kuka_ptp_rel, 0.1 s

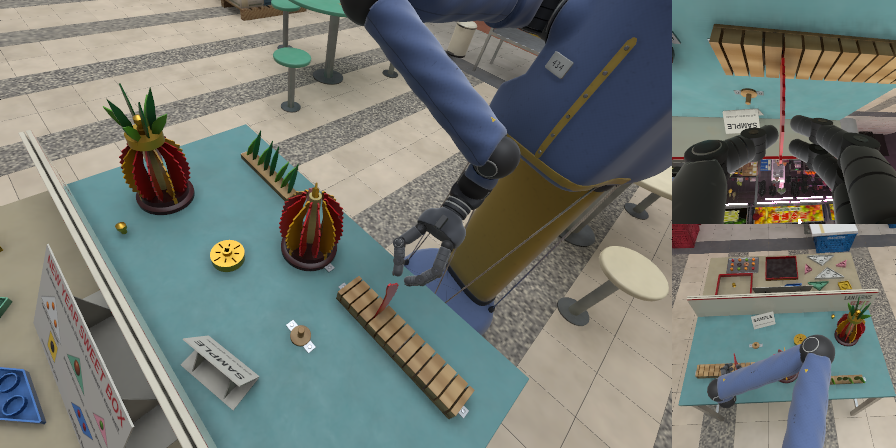R joints 94 3 -118 122 -69 -64 100, 662 185 183, 75 31 -59, -35 94 6, 12, tips 0 -18 176, 15 16 178, -15 17 178. Torso joints 795. Base. Camera 1059 448 813, -37 -54 -76, -90 42 13

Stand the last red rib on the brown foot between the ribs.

PTP_REL {A1 -0.05, A2 -0.02, A3 0.07, A4 -0.01, A5 -0.13, A6 -0.01, A7 0.04}
GRIP(12.1)
